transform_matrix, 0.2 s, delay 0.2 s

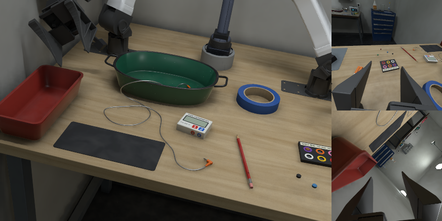R 359 -311 123, 90 35 -25, -16 81 56, 75. L 264 347 143, 90 -26 -34, -30 -95 -7, 75. Camera 1186 64 579, -82 -14 -55, -23 97 10
right matrix: -0.401 -0.163 0.902 0.359 0.465 0.812 0.353 -0.311 -0.790 0.560 -0.250 0.123; gripper: 0.075
left matrix: 0.305 -0.299 0.904 0.264 -0.163 -0.952 -0.260 0.347 0.938 -0.068 -0.339 0.143; gripper: 0.075

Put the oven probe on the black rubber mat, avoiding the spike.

right matrix: -0.403 -0.178 0.898 0.357 0.447 0.817 0.363 -0.305 -0.799 0.548 -0.250 0.127; gripper: 0.031
